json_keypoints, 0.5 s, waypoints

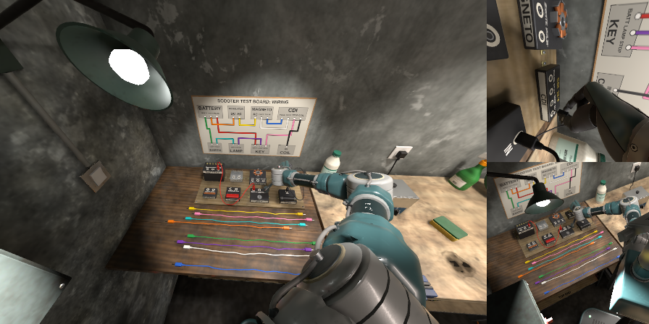R 436 -651 74, -29 -71 -64, 93 -38 0, 0, tips 18 36 125, 16 57 126, 6 45 63, -10 43 56, -22 42 51. Base. Camera 116 -57 717, 58 -47 -66, -63 -77 0
{"arm": {"points": [471.3, -565.4, 150.0, 427.0, -647.2, 73.6, 446.0, -654.9, 73.6], "thumb": [17.7, 35.5, 124.5], "index": [15.8, 56.7, 126.1], "middle": [6.4, 45.2, 63.0], "ring": [-10.5, 42.6, 55.6], "little": [-22.1, 42.1, 50.8]}, "base": [0.0, 0.0, 0.000]}

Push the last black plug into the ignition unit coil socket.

{"arm": {"points": [469.8, -565.5, 156.6, 425.5, -647.0, 79.9, 444.0, -654.5, 79.8], "thumb": [18.3, 52.4, 118.6], "index": [19.8, 36.7, 118.1], "ring": [-10.7, 42.8, 55.3], "little": [-21.7, 42.1, 50.7]}}
